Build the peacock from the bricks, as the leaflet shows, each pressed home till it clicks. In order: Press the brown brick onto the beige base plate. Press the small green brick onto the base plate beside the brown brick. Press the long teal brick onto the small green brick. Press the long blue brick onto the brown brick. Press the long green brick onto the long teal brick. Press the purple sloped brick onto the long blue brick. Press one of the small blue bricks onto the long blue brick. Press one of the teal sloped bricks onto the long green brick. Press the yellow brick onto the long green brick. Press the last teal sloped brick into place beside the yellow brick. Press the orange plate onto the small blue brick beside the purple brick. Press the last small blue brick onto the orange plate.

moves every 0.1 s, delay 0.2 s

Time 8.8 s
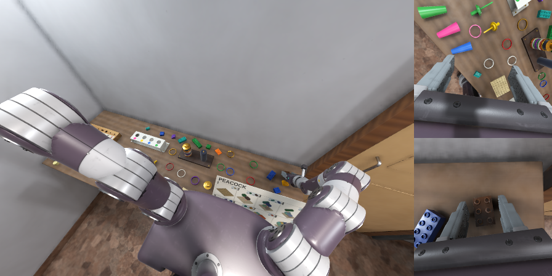C553 R633724339510577563599500485052e613613291 L391650323509596527588479543094e429543289

R500499500501500500490
R500499499501500500490
R500499499500500500490
hold
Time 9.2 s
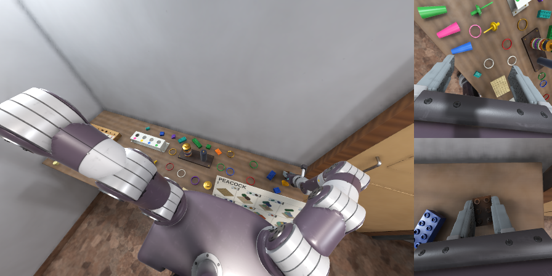C553 R633724340510576564599499485031e613613291 L391650323509596527588479543094e429543289

hold
hold
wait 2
R499484499
R496468499
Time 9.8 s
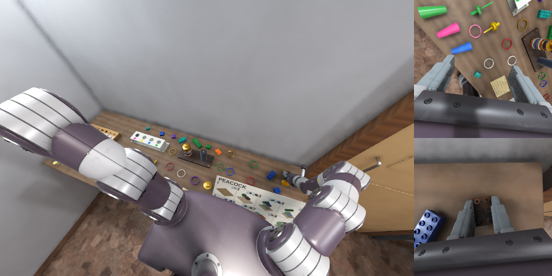C553 R633724340510577563599499485031e613613291 L391650324509596527588479543094e429543289

R487459499500496501500
R479456500500491501500
R472455501500489500500
R468456501500489500500
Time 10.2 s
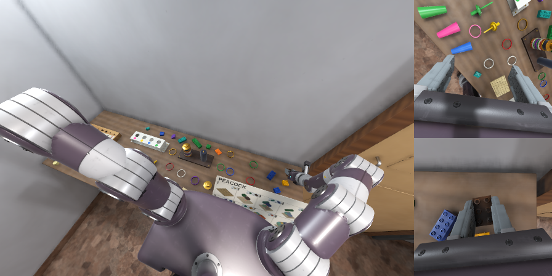C553 R630711339508577564599499489031e612602291 L391650324509596527588479543094e429543289

R466458501500489501500
R464459501500488501500
R464459501500488501500
R464459500500488501500
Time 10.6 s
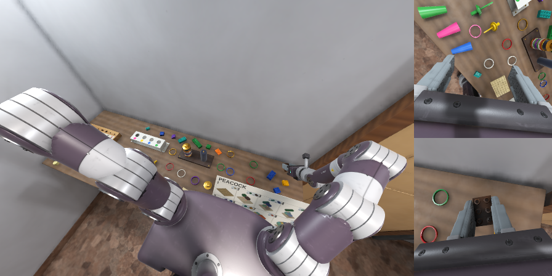C553 R616692340498577564600499504031e605583291 L391650324509596527588479543094e429543289

R464459500500489501500
R464459500500489501500
R464459500500488501500
R464459500500488501500
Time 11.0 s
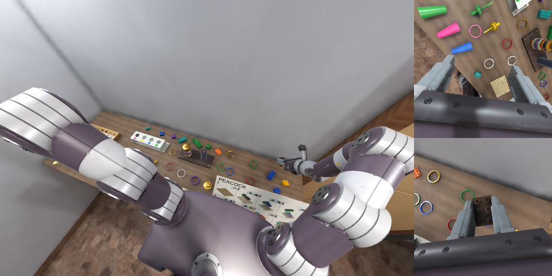C553 R601675341488577563598499520031e595566289 L391650324509596527588479543094e429543289

R464459500500488501500
R466461500500489501500
R473469499500491501500
R481478499500493501500
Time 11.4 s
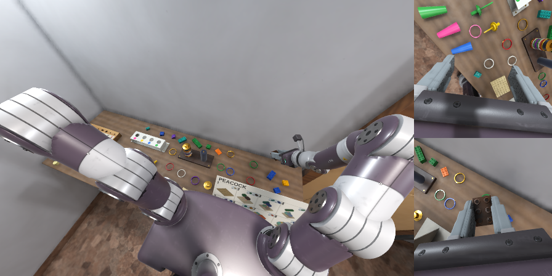C553 R586657341478577560593499536031e583552283 L391650324509596527588479543094e429543290

R491489500
R497496500
hold
hold
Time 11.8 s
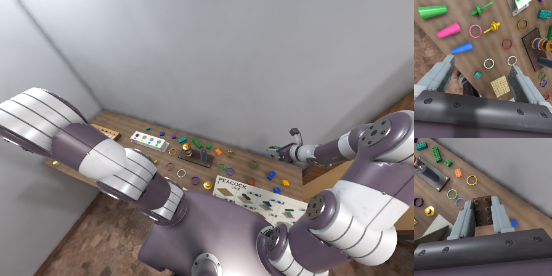C553 R580650341473577558590500543031e576545279 L391650324509596527588479543094e429543290

hold
B494503500
B485509500
B474515500
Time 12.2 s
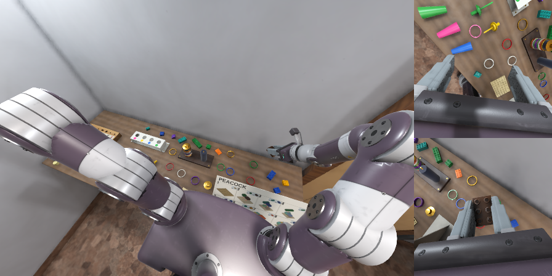C553 R579650341473577558590500543031e576545279 L391650323509596527588479543094e429543289

R496497495 B464520500
B456525500
B451529500
B446531500
